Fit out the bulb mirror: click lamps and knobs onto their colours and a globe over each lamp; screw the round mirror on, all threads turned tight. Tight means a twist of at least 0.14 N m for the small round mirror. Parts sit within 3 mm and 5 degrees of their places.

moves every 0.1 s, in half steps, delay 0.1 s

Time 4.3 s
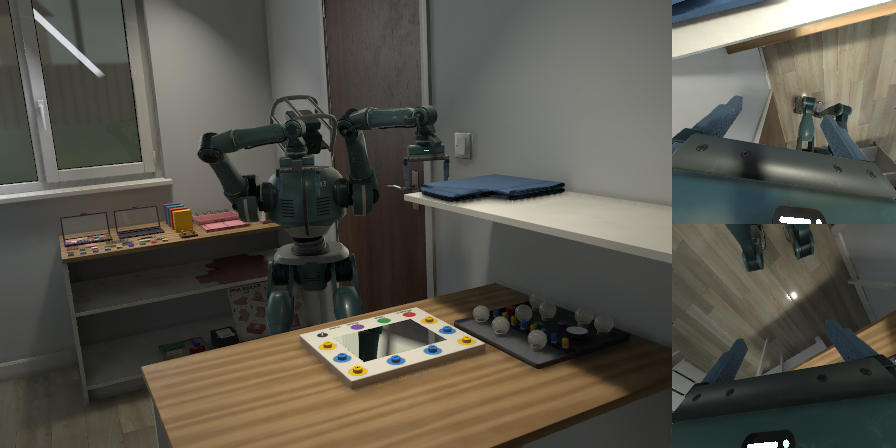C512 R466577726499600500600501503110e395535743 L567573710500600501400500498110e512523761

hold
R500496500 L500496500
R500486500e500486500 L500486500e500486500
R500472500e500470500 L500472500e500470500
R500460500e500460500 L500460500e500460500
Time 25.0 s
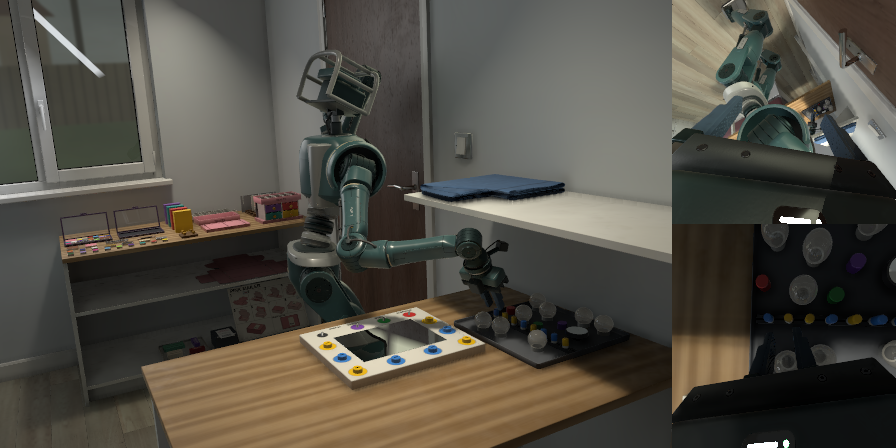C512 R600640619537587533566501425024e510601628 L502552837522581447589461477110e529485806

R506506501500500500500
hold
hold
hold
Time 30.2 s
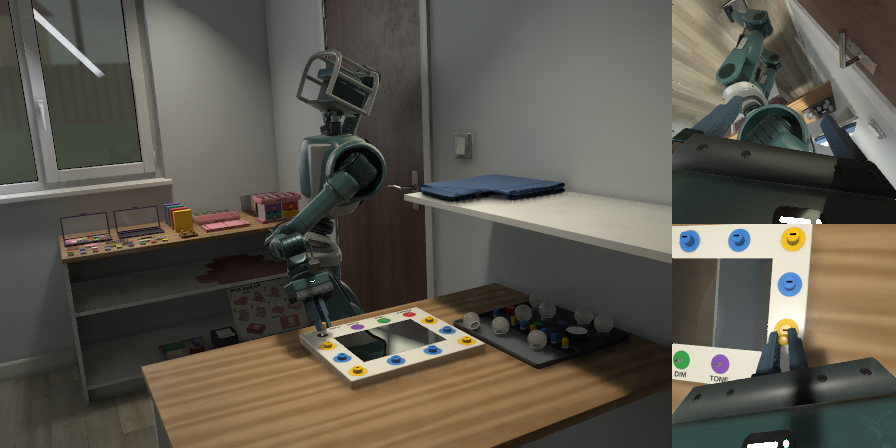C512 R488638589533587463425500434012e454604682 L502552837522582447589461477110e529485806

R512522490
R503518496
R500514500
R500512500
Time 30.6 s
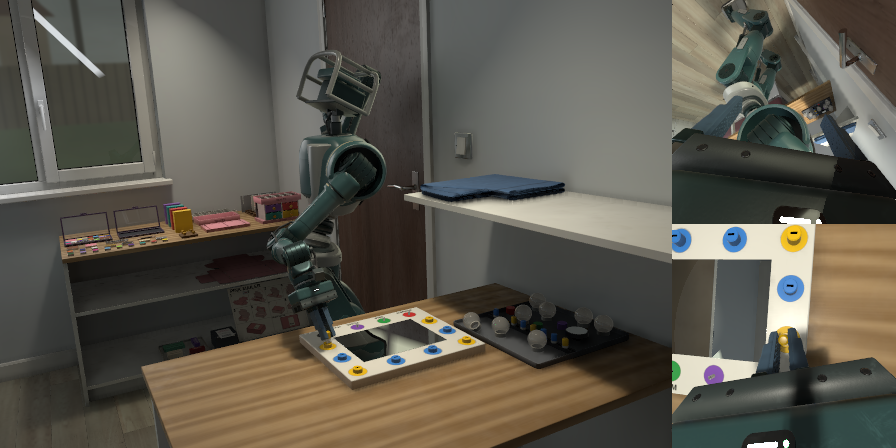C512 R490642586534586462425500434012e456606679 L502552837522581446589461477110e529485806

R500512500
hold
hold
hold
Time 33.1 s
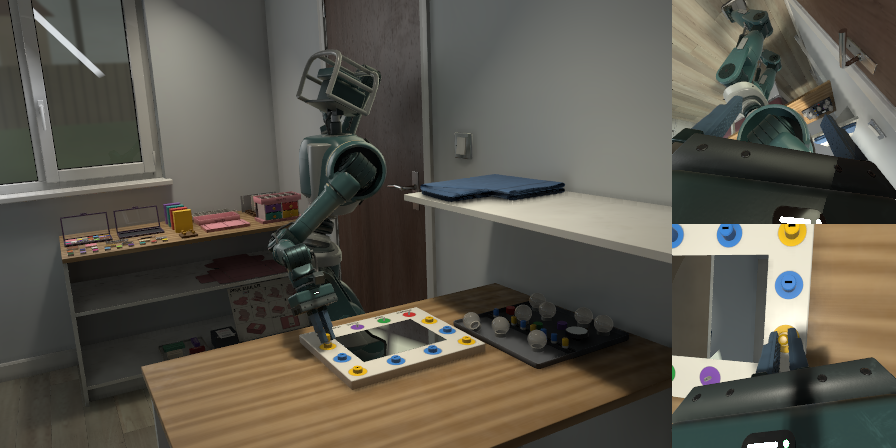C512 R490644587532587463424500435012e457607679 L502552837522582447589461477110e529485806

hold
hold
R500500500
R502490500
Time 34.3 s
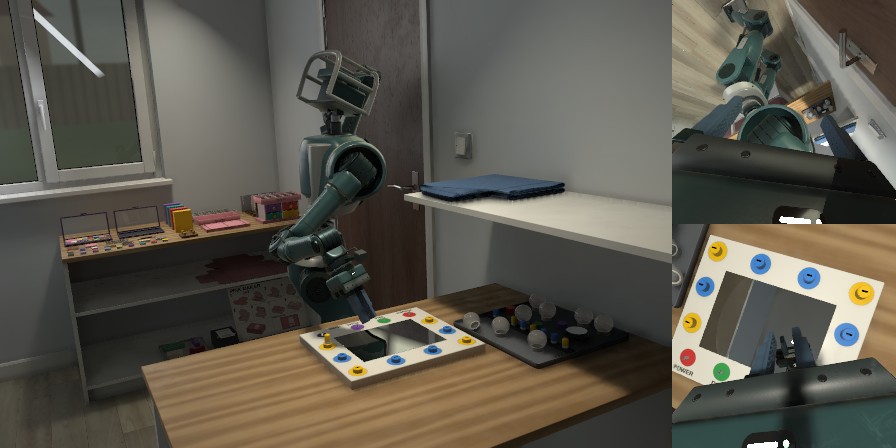C512 R519633590546585473449500414023e459606670 L502552837522581447589461477110e529485806

R623500515499460494500
R621500517499462494500
R621498517499462494500
R623498517499460494500
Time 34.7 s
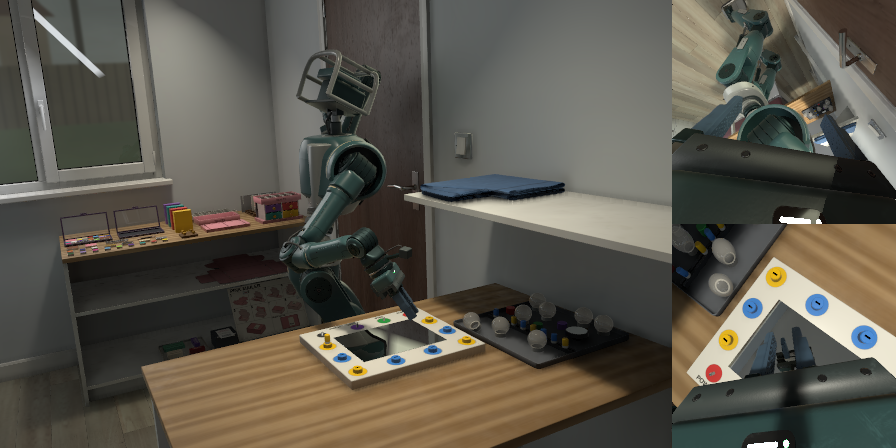C512 R546633593555582487477500403023e468608657 L502552837522582447589461477110e529485806

R621500517499460496500e569502437
R619500517501462496500
R619498517501462494500
R619498517501460494500
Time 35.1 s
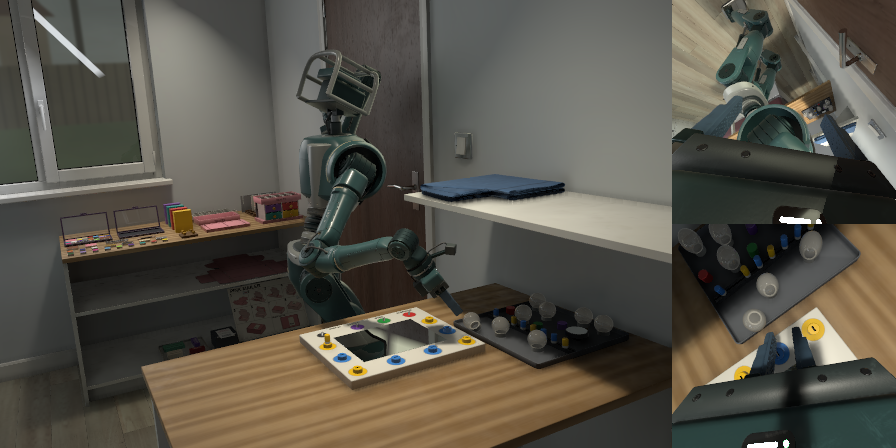C512 R573633597560580505508500400023e483608643 L502552837522581446589461477110e529485806

R617500516501460494500
R613506518501464494500e597482457
R602522518501468496500e595488473
R582536518501476496500
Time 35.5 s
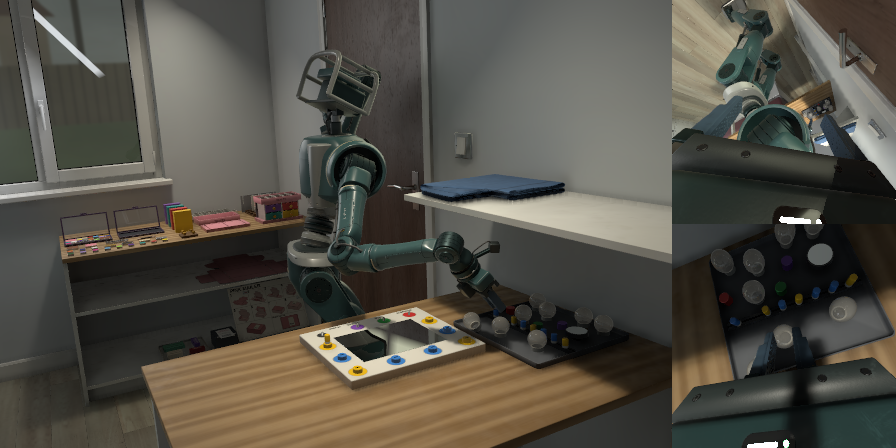C512 R599633601559578523537500407023e503604631 L502552837522581446589461477110e529485806

R548542515500488498500
R519538511
R505522505500500498500
hold
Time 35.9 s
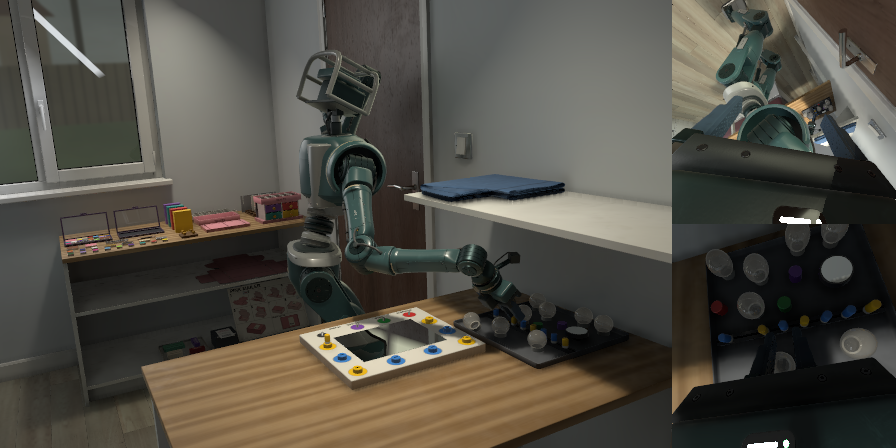C512 R609641604557577529545500411023e514603629 L502552837522581447589461477110e529485806

hold
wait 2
R511512506
R523524511
R526528514
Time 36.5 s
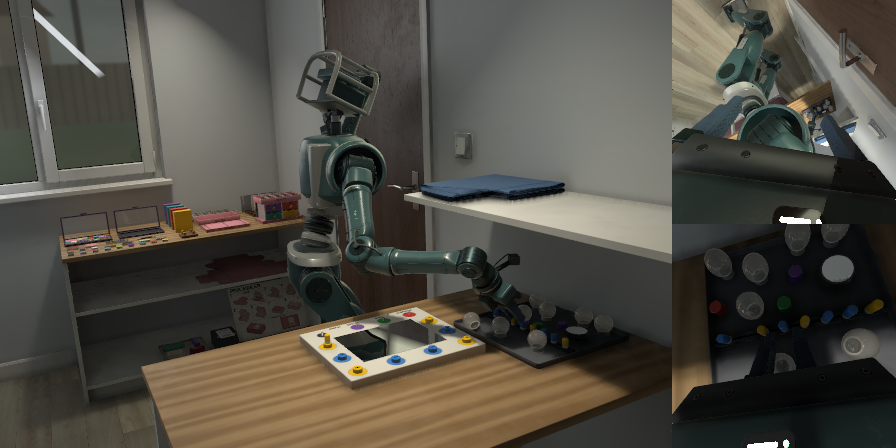C512 R610643605558576529545500411023e515604630 L502552837522582447589461477110e529485806

R523524511
R513514508
R504506503
hold
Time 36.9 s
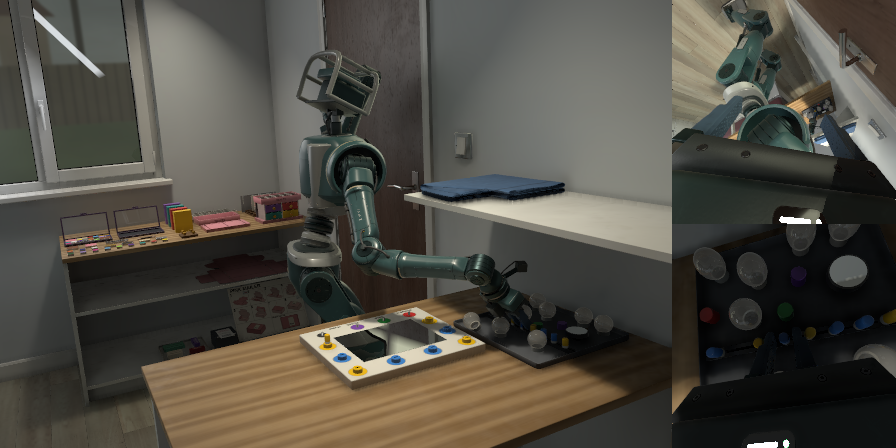C512 R614648607558577529545500411023e519605631 L502552837522582447589461477110e529485806

R500500500
R502500500500500500477
hold
hold
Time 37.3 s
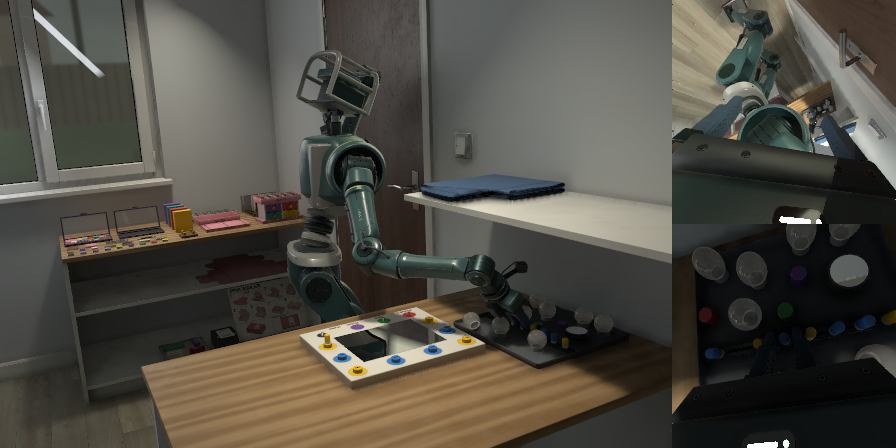C512 R615648607558577529545500411021e519605631 L502552837522582447589461477110e529485806

hold
hold
hold
R500476500
R496450499
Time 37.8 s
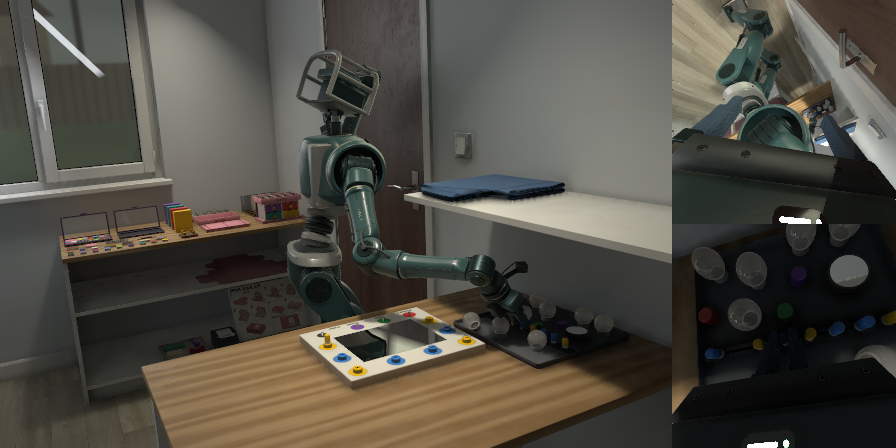C512 R615648607558577529545500411012e519605631 L502552837522582447589461477110e529485806

R477428495500508500500
R451422487502520500500e446496496
R420448479502532500500e421516517
R395484471500542500500e402528537
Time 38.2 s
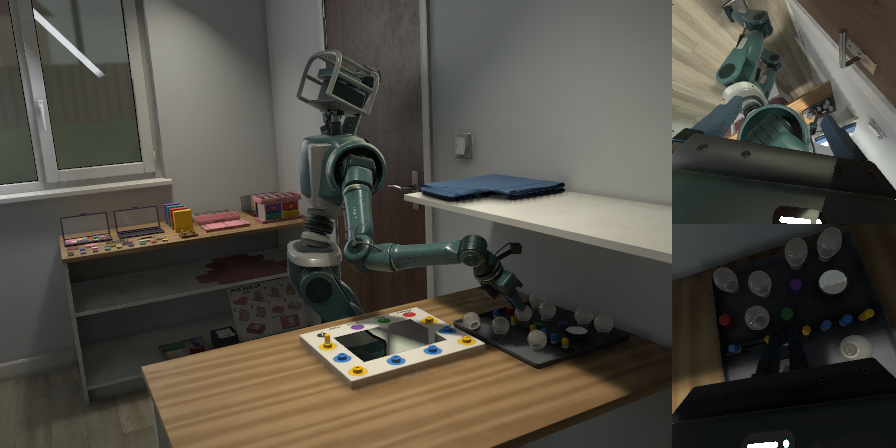C512 R609633606560577524538500407012e512603629 L502552837522582447589461477110e529485806

R381500467500546500500e398530552
R376504464500548500500e403526559
R376506464500548500500e412522564
R377506467500548500500e422516568
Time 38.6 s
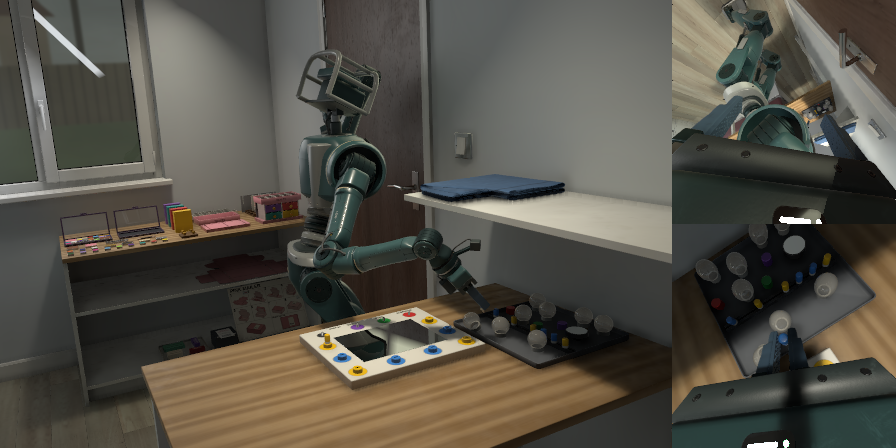C512 R584631599564577503505500400012e490609640 L502552837522582447589461477110e529485806

R377506467500546500500e430512567
R375506466500546500500e438508568
R375506466500546500500e448504567
R375506466500548502500e457502565
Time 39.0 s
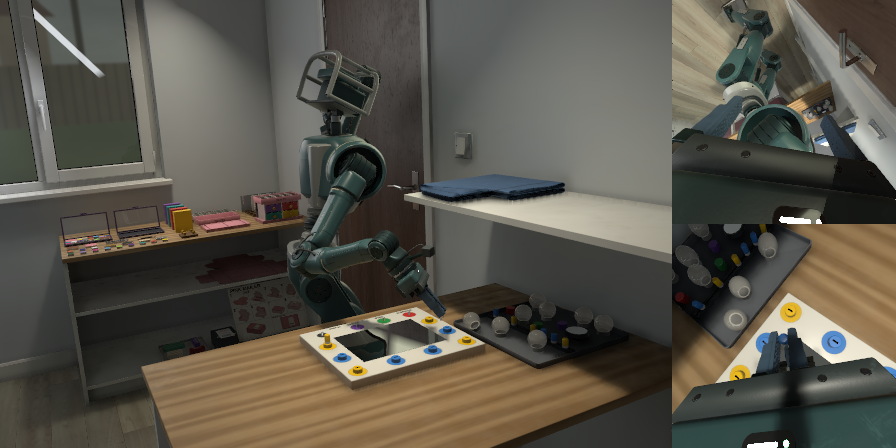C512 R557632591561576480469500405012e474611655 L502552837522582447589461477110e529486806

R373506466500548502500e463502559
R373504468500546500500
R375504468500546500500
R375504468500546500500
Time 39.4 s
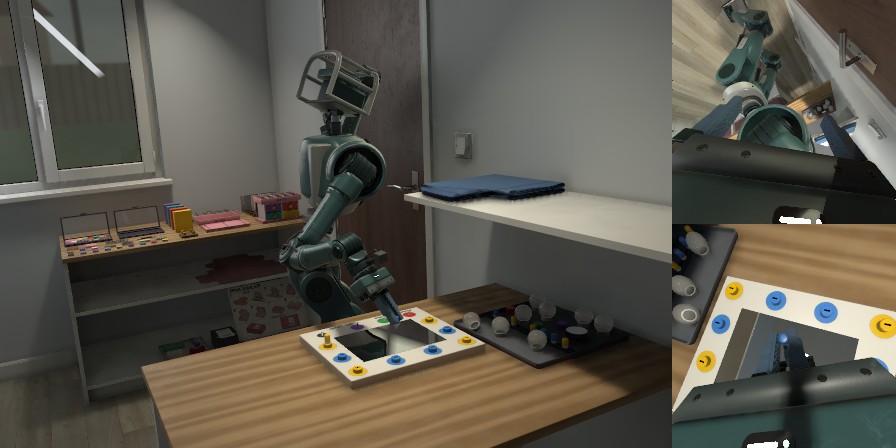C512 R528633584550577460437500422012e465612668 L502552837522582447589461477110e529486806

R377504471500546500500
R385506472500544502500e494502527
R418512478500532502500
R456518486500518500500
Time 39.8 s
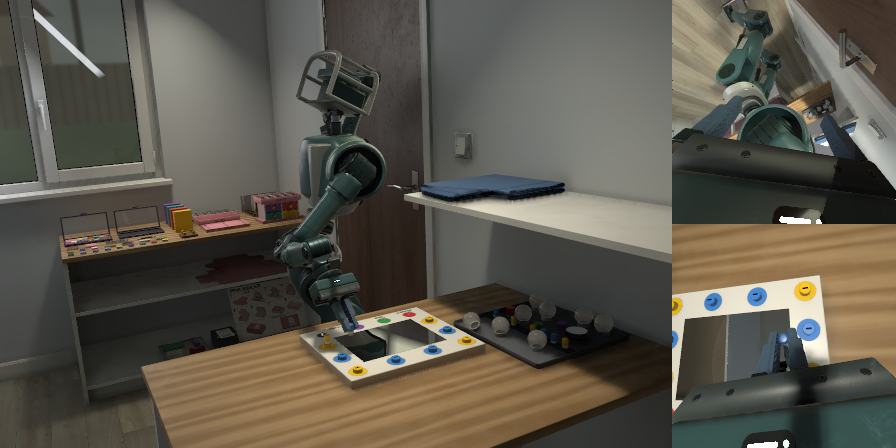C512 R501634577533577445414500448012e461611676 L502552837522582447589461477110e529485806

R483514494500508500500
R496504497
hold
hold
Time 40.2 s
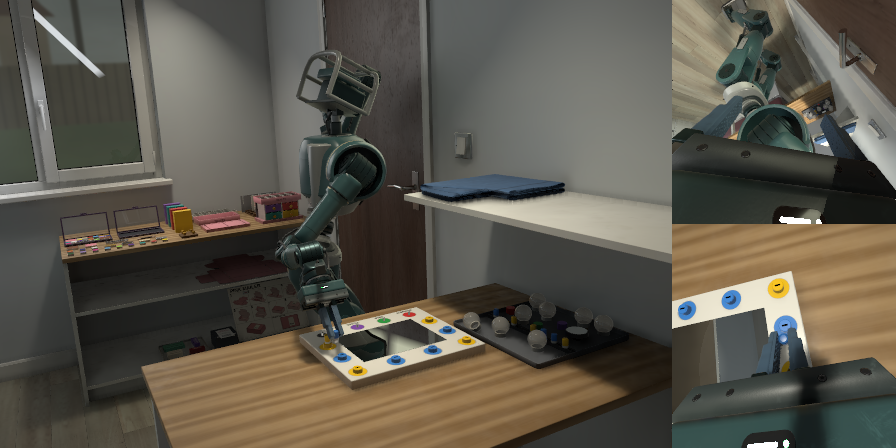C512 R495637575528577443410500456012e462611677 L502552837522582447589461477110e529485806

R500500500
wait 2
R508504485
R514508470
R515516468
